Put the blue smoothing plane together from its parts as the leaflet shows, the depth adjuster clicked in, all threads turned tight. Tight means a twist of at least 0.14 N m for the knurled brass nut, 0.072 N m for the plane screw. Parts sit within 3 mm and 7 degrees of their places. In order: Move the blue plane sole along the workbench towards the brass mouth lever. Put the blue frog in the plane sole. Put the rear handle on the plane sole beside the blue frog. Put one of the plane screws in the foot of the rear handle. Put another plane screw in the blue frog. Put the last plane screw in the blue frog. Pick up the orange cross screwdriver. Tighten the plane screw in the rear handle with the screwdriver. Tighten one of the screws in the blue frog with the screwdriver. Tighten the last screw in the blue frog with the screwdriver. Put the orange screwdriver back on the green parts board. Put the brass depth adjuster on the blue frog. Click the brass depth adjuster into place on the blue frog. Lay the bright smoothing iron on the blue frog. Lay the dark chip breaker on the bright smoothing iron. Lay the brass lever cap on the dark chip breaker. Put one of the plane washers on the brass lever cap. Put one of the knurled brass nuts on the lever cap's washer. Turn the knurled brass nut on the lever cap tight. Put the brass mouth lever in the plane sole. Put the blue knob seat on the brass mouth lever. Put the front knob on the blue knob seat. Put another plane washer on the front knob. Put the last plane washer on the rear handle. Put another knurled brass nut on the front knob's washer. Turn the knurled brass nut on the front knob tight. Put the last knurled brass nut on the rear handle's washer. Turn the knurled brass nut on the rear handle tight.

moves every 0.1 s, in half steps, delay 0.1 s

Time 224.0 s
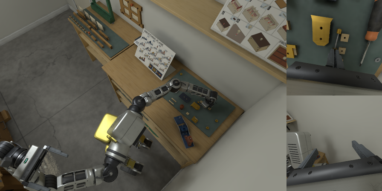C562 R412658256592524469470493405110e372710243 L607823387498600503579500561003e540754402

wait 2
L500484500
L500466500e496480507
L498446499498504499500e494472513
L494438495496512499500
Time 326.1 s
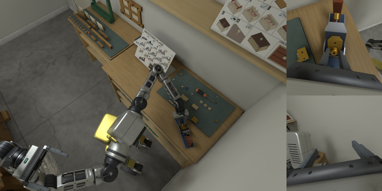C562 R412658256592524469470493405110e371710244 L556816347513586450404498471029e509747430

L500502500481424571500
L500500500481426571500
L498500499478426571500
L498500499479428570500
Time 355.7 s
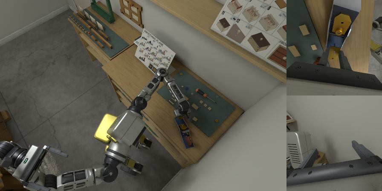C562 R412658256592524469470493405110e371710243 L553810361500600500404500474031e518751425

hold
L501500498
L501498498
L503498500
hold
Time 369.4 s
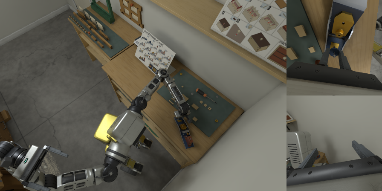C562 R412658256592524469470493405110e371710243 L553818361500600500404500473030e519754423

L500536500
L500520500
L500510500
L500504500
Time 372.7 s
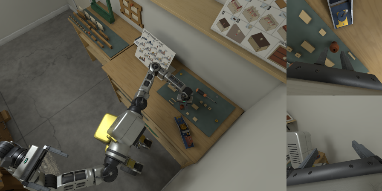C562 R412658256592524469470493405110e371710243 L560809387500600500403500524041e505743432

hold
hold
hold
L500504500
L500512500
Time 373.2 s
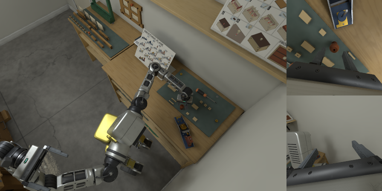C562 R412658256592524469470493405110e371710243 L560809387500600500403500524055e505743432

L501526498
L501540498
L498542499
L497532500
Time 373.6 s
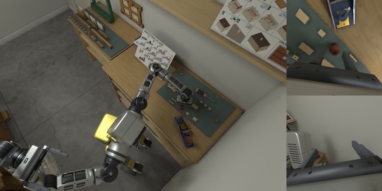C562 R412658256592524469470493405110e371710243 L560816387500600500403500524055e506745431

L500518500
hold
hold
hold
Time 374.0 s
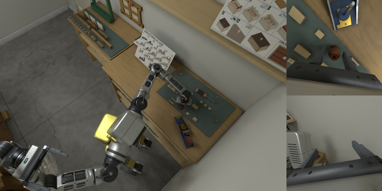C562 R412658256592524469470493405110e371710243 L560819387500600500403500524055e506745431

L500500500500500500471
hold
hold
hold
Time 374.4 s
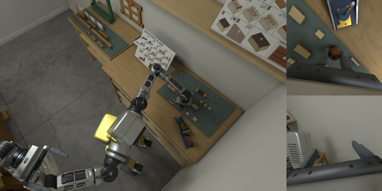C562 R412658256592524469470493405110e371710243 L560819387500600500403500524035e506745431

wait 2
L500488500
L498472496500498500500
L491458477500486500500
L484450454500470500500
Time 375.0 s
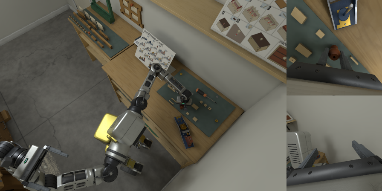C562 R412658256592524469470493405110e371710243 L560815386500600500402500522035e506744431

L475434431500454500500
L469424417500444500500
L471434427500450500500
L478456446500462500500
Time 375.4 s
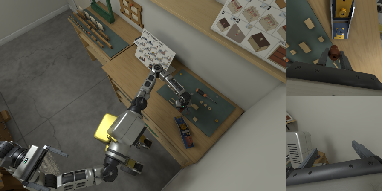C562 R412658256592524469470493405110e371710243 L554801371501600500401501487035e512747428

L488488468500478500500
L495512488
L500516497
hold
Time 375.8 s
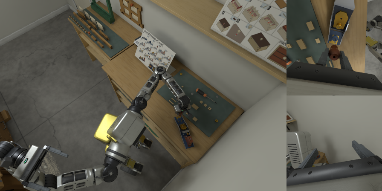C562 R412658256592524469470493405110e371710243 L552799365500600500403500474035e515748427

hold
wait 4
L501500493
L503500487
L506502481
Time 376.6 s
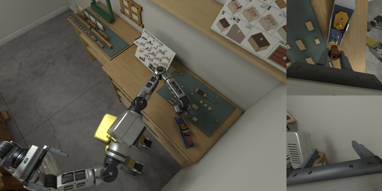C562 R412658256592524469470493405110e371710243 L552799364501600500403501474035e516749426

L507502480
L503504487
L501506496
L500510500
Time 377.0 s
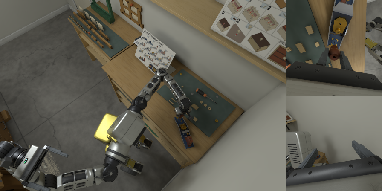C562 R412658256592524469470493405110e371710243 L553800361500600500403500474035e519751424

L500514500
L500516500
L500514500
L500510500
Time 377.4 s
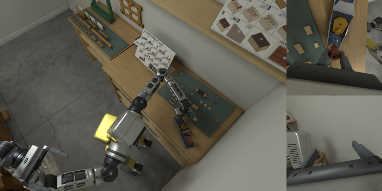C562 R412658256592524469470493405110e371710243 L553803361500600500403500474035e518751424

L500506500
hold
L500506500
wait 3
L500504497
hold
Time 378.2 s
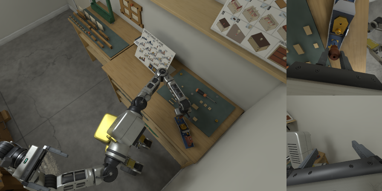C562 R412658256592524469470493405110e371710243 L553804361501600500403501474035e519751424

hold
L500504500499500502500
L500506500
hold
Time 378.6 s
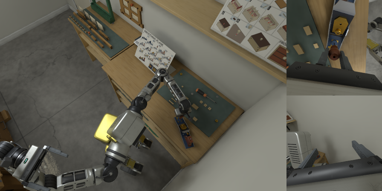C562 R412658256592524469470493405110e371710243 L553804361500600500403500474035e519751424

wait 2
L501504498
hold
L502504501
hold
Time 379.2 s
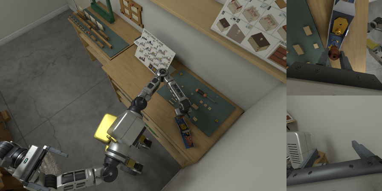C562 R412658256592524469470493405110e371710243 L553804360500600500403500474035e519751424

L500504503
L499504504
hold
L497504503
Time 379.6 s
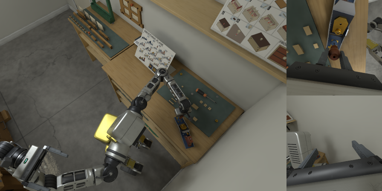C562 R412658256592524469470493405110e371710243 L553804361500600499403500474035e518751424

hold
L497504500
L498504499
hold
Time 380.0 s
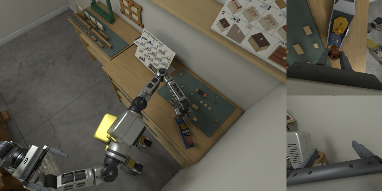C562 R412658256592524469470493405110e371710243 L553804361501600500403501474035e518751424

L500504497
hold
L500506500
hold
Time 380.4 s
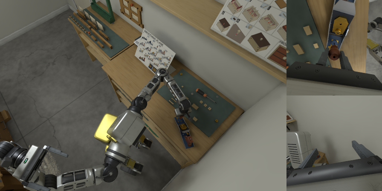C562 R412658256592524469470493405110e371710243 L553804361500600500403500474035e519751424

hold
hold
L501504498
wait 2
L503504500
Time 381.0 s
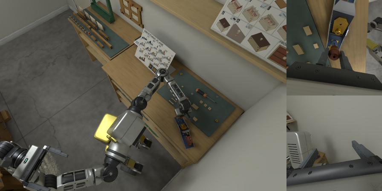C562 R412658256592524469470493405110e371710243 L553804360500600500403500474035e519752424

L503504503
L502504504
L500504506
L499504504
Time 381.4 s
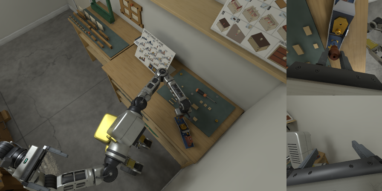C562 R412658255592524469470493405110e371710243 L553804361500600499403500474035e518751424

L497504503
L496504502
L496504499
L497504497
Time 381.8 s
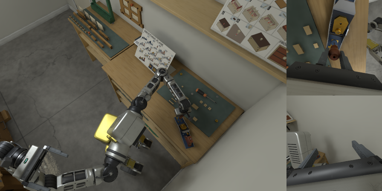C562 R412658256592524469470493405110e371710243 L553804361500600500403500474035e518751424

L500502497
L501500496
L501500498
L502500501
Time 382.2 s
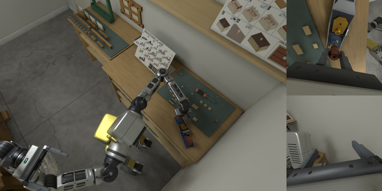C562 R412658256592524469470493405110e371710243 L553804360500600500403500474035e519752424

hold
hold
hold
L500512500
L500526500
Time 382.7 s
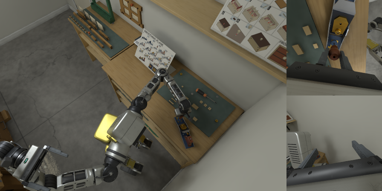C562 R412658256592524469470493405110e371710243 L553804361500600500403500474035e518752424

L500544500
L500554500
L500546500
L500532500
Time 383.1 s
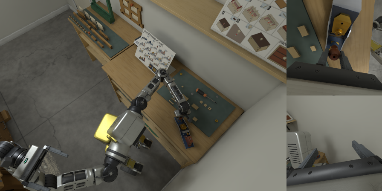C562 R412658256592524469470493405110e371710243 L553814361500600500403500474035e518754424

L500520500
L500510500
hold
hold
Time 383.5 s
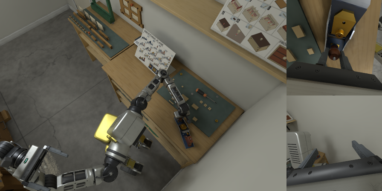C562 R412658256592524469470493405110e371710243 L553818361500600500403500474035e519754424

L500500500500500500510
L500500500500500500508
hold
hold
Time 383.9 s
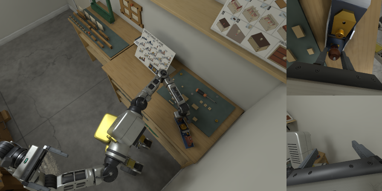C562 R412658256592524469470493405110e371710243 L553818361500600500403500474043e519754424

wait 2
L500498500
L500490500
L502478501
L502460504500502500500
L506450511500508500500
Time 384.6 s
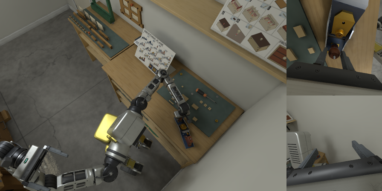C562 R412658256592524469470493405110e371710243 L553815361500600500403500474043e518753424

L519462533502522501500
L534478559502536501500
L548494582500552500500
L558502598500566500500
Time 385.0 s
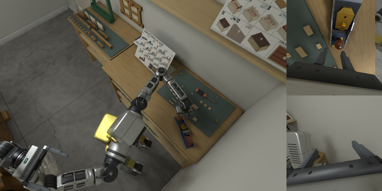C562 R412658256592524469470493405110e371710243 L558807370500600500400500495043e513749428

L561506606500572500500
L562506609500572500500
L563506610500572500500
L563506608500572500500
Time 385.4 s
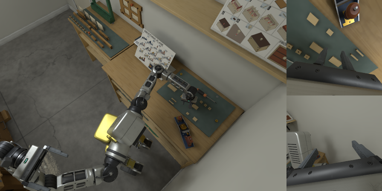C562 R412658256592524469470493405110e371710243 L572808393500600500411500545043e510747430

L560506602500570500500
L555508595501564498500
L543510572501550498500
L530512547501534498500
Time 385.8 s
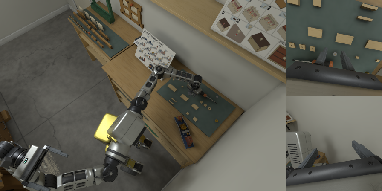C562 R412658256592524469470493405110e371710243 L584810415500600500442500582043e514749427

L514516523501518498500
L506520508
L502516501
hold
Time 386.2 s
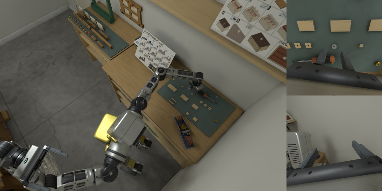C562 R412658256592524469470493405110e371710243 L587813420500600500452500588043e515751426

hold
hold
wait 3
L500508500500500500497
L500520500
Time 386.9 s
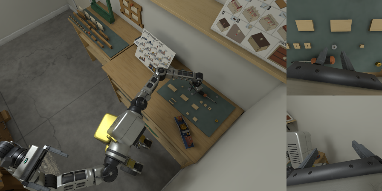C562 R412658256592524469470493405110e371710243 L587814420500600500452500588043e515751426

L500536497
L498544499
L500538500
L500526500
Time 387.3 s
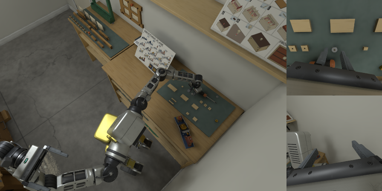C562 R412658256592524469470493405110e371710243 L587822420500600500452500588040e516753426

L500512500
hold
hold
L500500500500500500476
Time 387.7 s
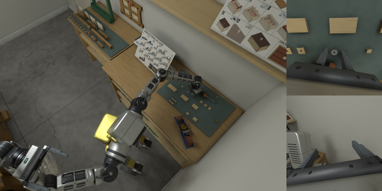C562 R412658256592524469470493405110e371710243 L587824420500600500452500588040e516754425

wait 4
L500500500500500500496
hold
hold
L498488499
